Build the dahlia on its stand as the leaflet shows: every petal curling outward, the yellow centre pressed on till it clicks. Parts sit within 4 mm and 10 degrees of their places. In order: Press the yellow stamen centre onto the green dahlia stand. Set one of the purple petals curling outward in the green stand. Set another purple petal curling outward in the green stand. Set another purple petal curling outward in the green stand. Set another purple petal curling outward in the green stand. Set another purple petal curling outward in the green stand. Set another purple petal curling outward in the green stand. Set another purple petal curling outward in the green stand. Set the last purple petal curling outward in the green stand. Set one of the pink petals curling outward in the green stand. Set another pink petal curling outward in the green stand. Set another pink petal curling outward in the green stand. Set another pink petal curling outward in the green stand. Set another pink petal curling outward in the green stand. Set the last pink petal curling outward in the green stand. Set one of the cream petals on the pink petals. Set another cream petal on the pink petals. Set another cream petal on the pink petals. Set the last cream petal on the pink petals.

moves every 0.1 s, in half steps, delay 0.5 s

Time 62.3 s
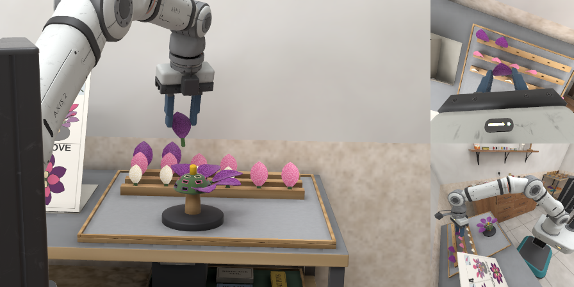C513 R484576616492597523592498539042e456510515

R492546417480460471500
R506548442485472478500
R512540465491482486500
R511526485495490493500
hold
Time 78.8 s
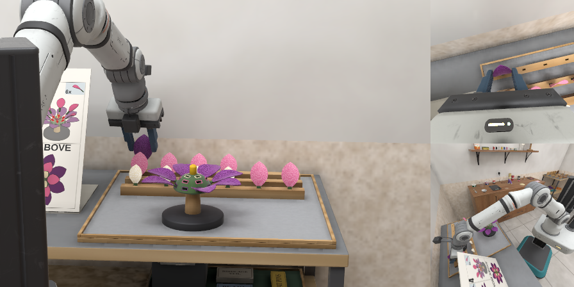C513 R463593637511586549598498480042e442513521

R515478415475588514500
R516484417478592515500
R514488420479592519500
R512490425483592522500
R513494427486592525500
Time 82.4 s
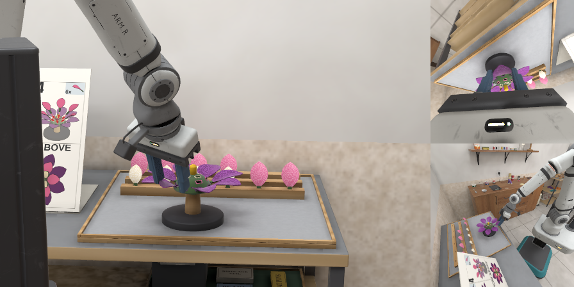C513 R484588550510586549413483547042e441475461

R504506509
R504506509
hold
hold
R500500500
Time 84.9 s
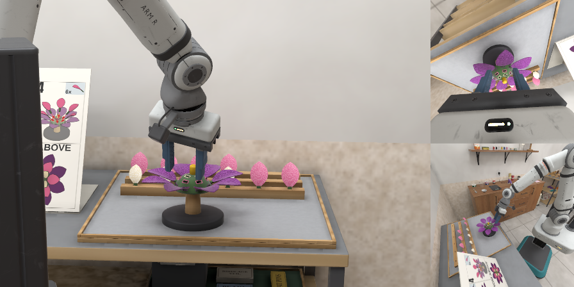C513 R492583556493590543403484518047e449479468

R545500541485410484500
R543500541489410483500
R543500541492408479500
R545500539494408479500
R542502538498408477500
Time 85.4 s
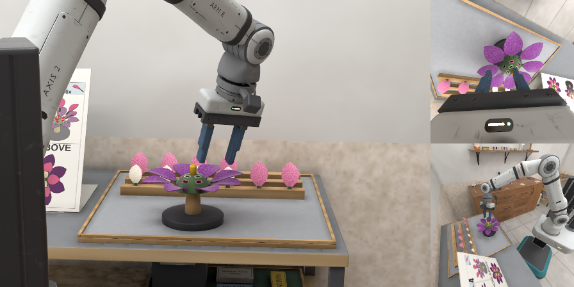C513 R503582566477596515412486454047e463490486

R543504539502408476500
R543504539506408476500
R543504539509408477500
R545506541512408481500
R546508542514408482500
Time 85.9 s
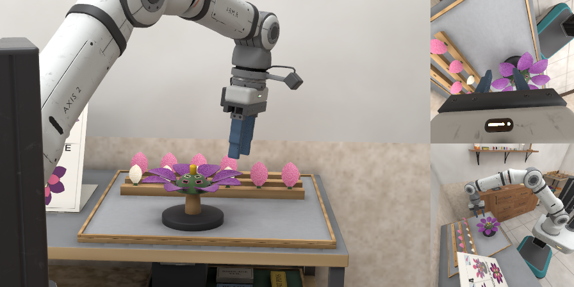C513 R516583577493599492477490403047e470506504

R546510542518410485500
R547512544518410487500
R547516546520410490500
R546520547521414492500
R542526542518426495500
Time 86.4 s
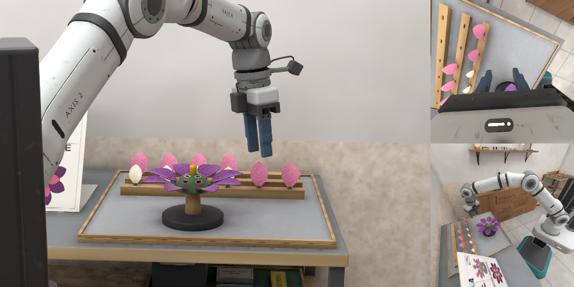C513 R527584587514599503552495415047e470509507

R532526535515440499500
R521528526511456500500
R510520515508472499500
R502510506
R499502503502496499500
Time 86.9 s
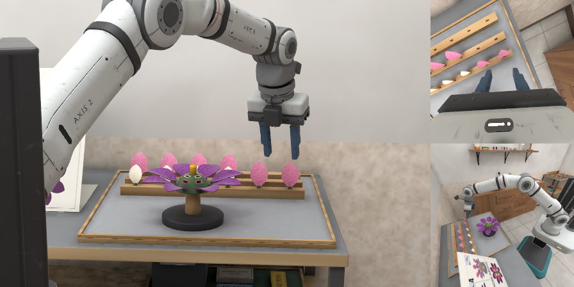C513 R537588597511596527594499466047e475512506

R500500500
hold
hold
hold
R502510506
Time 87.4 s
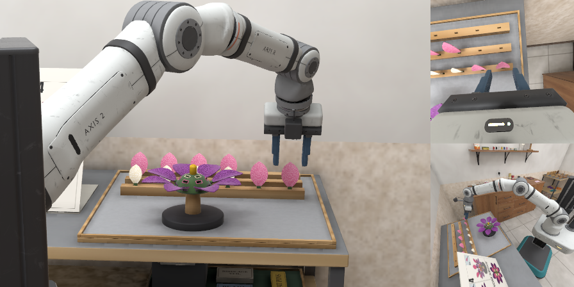C513 R541593601503593536600500493047e482520508

R502520512
R504528516
R501526515
R501522508
R500518506
hold
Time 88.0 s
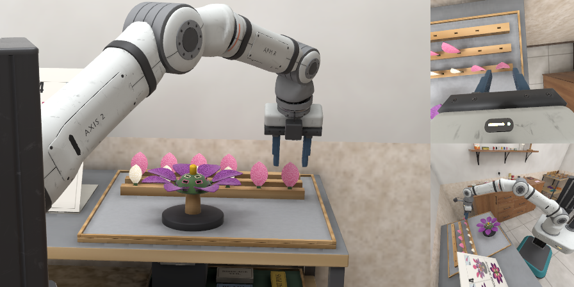C513 R541594602502593536600500494047e482521509

hold
hold
R500500500500500500485
hold
hold
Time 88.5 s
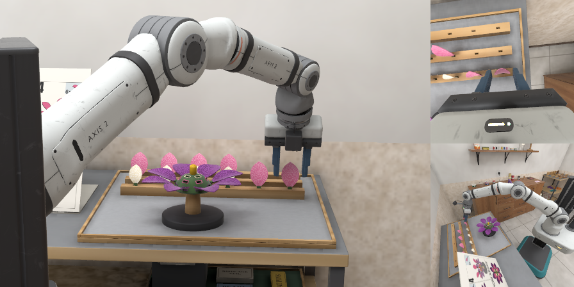C513 R542600605502593536600500494047e484526511

hold
hold
hold
R500496500
R500480500
R499460498498504501500
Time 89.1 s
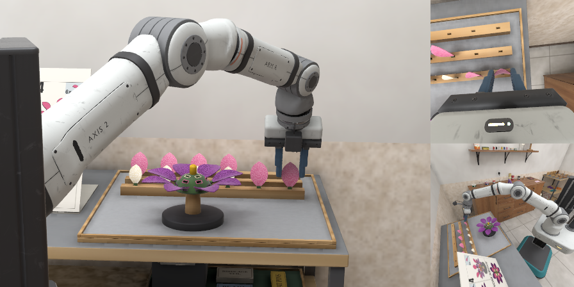C513 R542600605502593536600500494036e484526511

R494440489494522502500
R486432480488544502500
R471430462484564504500
R462438446481578507500
R454450436479586512500
R455462433480590516500
R454474436482590520500
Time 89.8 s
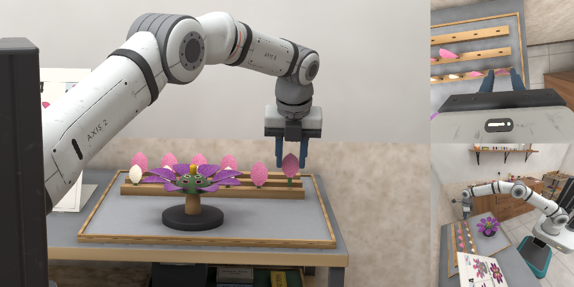C513 R541594604504594534599500488035e483524511

R454478434484590521500
R454482436490592523500
R452488437492592524500
R452490435497592525500
R452492435499590526500
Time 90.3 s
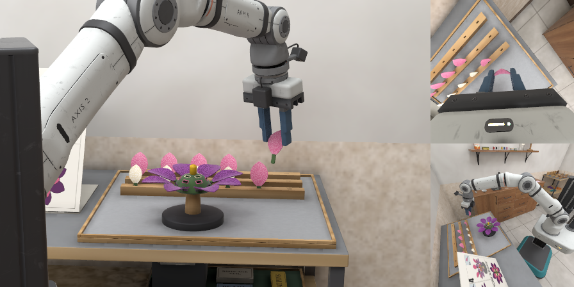C513 R532579592513598514571501430035e473511507

R449494434503590525500
R449498434507590523500
R445504433510588520500
R443510434513584518500
R448518443512572515500
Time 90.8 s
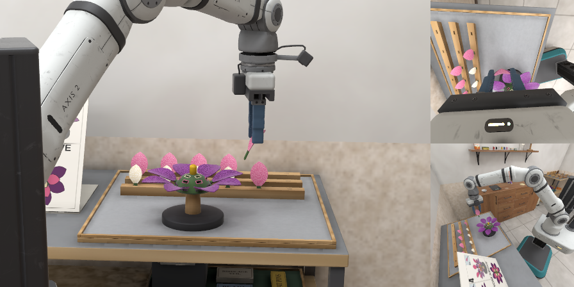C513 R520575576498600501500501400035e469502499

R455526455511558511500
R467530474507540508500
R479526489506526504500
R491516499503514501500
hold
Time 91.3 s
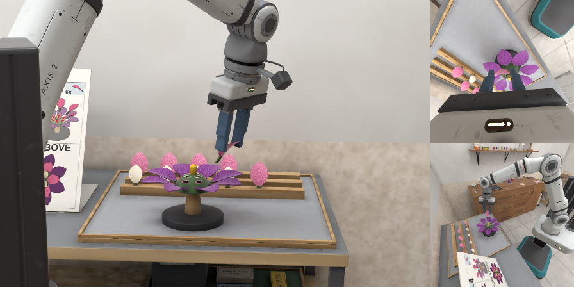C513 R505576558484597518426501432035e458484478

hold
hold
R500502500
R499506503501500502500
R497510503
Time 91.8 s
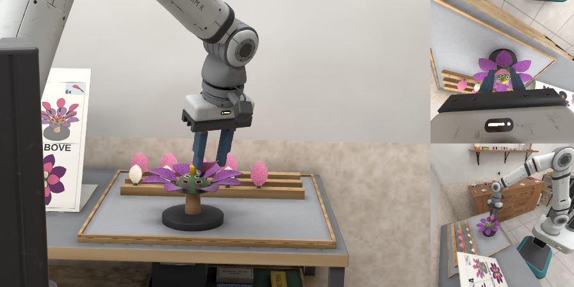C513 R499581554486595527411500455035e455482473

R498510505
R496510506
R497508508
R497508508
R497508508
R496508506
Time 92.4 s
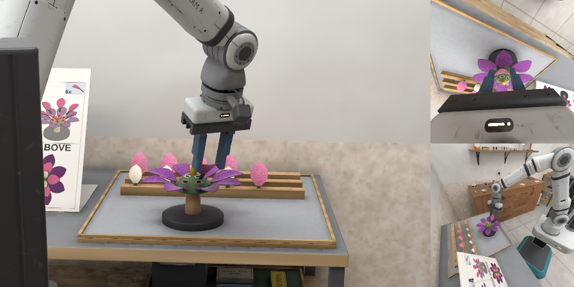C513 R499582554486595527411499455035e455482474

R496508506
R496508506
R498506505
hold
hold
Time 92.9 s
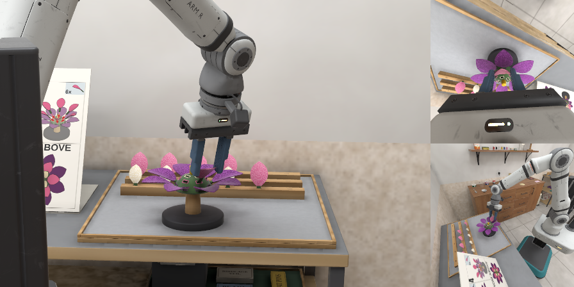C513 R498585556486595527411499455035e456483476

R500500500500502500510
R500500500500502500505
hold
hold
R501490497500498500500
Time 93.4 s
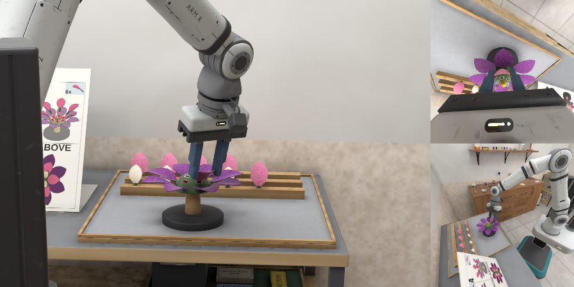C513 R498586557486595527411499455035e456483477

R504474494498496501500
R512466504497482497500
R523472526491460493500
R534484549487436488500
R539496562484418485500
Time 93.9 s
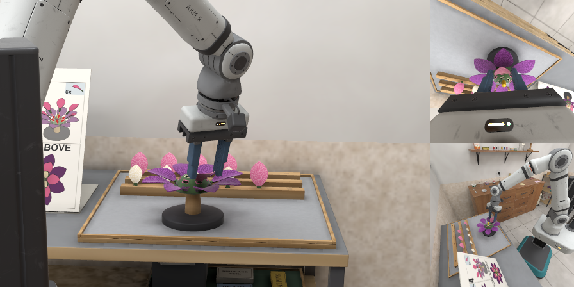C513 R498586557486595527410499456040e456483477

R537504563487408482500
R533508560490404478500
R533510558493402475500
R532510556496402474500
R531512554501402474500
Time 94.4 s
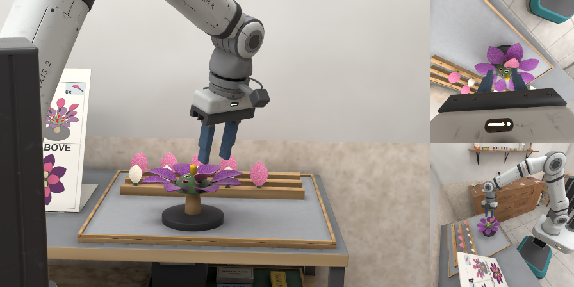C513 R503580563484597516429500430040e459486482

R531512553507402474500
R529512553512402474500
R529514555515402477500
R533518558516404481500
R533520560520404484500
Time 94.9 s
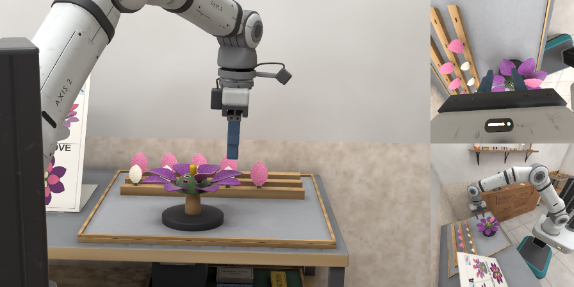C513 R511583577499600499505499400040e465499499

R531522559520408486500
R529522555522418490500
R524522546517436494500
R519524533514454497500
R508518521508472499500
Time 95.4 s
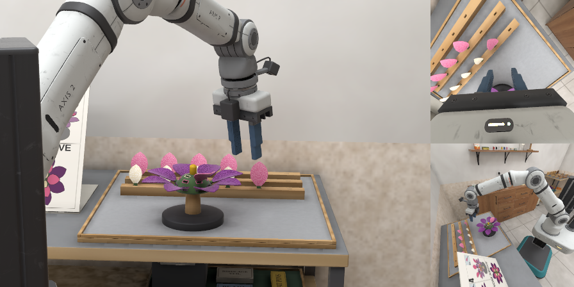C513 R520587593512598519583501444040e467505504

R503508507504486500500
R501500502
hold
R500500500
R500502500500500500506
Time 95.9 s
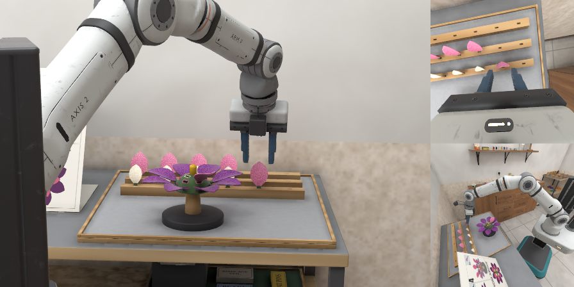C513 R525593603503594535600500490040e473511507

R499510503
R500518506
R502526510
R502526510
R501522508
R500516506
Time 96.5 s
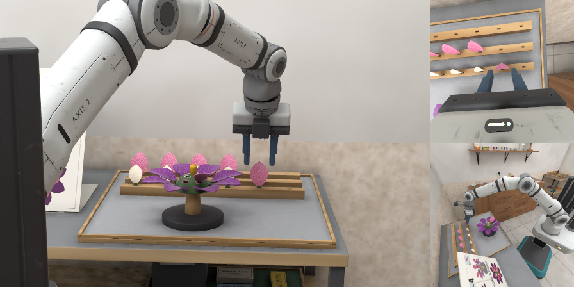C513 R525593603502593536600500494044e474512508

R500510504
hold
R500500500
hold
hold
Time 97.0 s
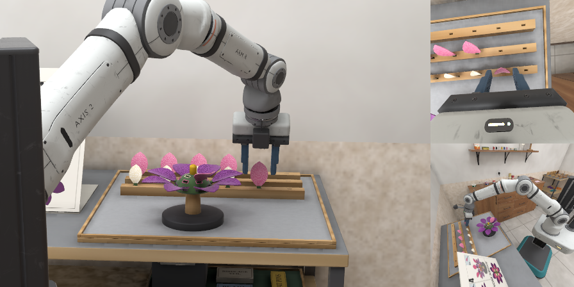C513 R526599605502593536600501494046e475516510

R500498500500500500486
hold
hold
hold
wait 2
R499490498500500500496
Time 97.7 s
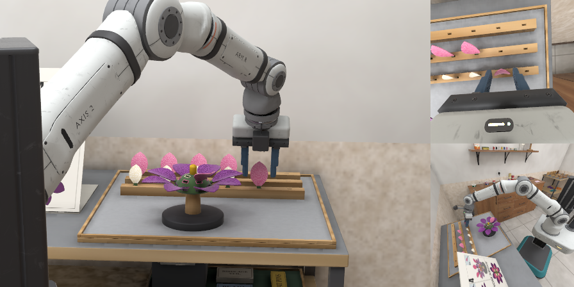C513 R526600606502593536600501494046e475517510

R499472498
R497452493496512500500
R495438482487530501500
R489432466478550504500
R484434446472566511500
R479446433468578517500
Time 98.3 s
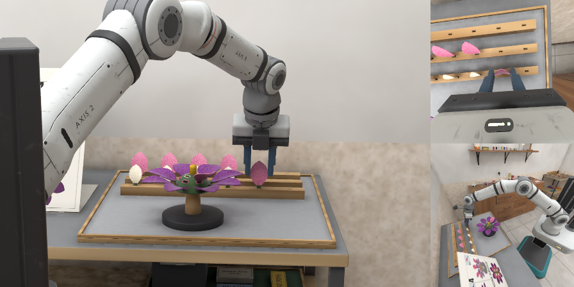C513 R526599606502593536600501494035e475516510

R477456428467584519500
R474468426469584525500
R473474423475584529500
R469482420480582531500
R467490418483582534500
